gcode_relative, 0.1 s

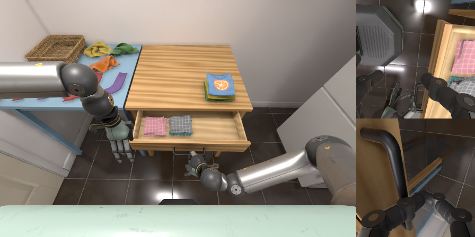R 393 -59 716, 62 26 -74, -77 0 -64, 0, tips 0 3 139, 23 86 141, 0 11 147, -23 87 140. L 389 196 908, -1 -10 -99, 100 0 -1, 49, tips 0 16 145, 23 -77 145, 0 -51 146, -23 -77 145. Base. Head 0 54. Camera 124 1 1440, 58 0 -81, 0 -100 0

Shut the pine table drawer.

T1 G91 G1 X5.5 Y0.0 Z-0.1 A0.0 B-0.2 C0.2 S0.0
T1 M100 (thumb) 0.0 -6.0 3.7
T1 M100 (index) 0.0 -2.1 1.3
T1 M100 (middle) 0.0 8.9 7.3
T1 M100 (ring) 0.0 -1.8 1.0
T2 G91 G1 X0.0 Y0.0 Z0.0 A0.0 B0.0 C0.0 S49.1
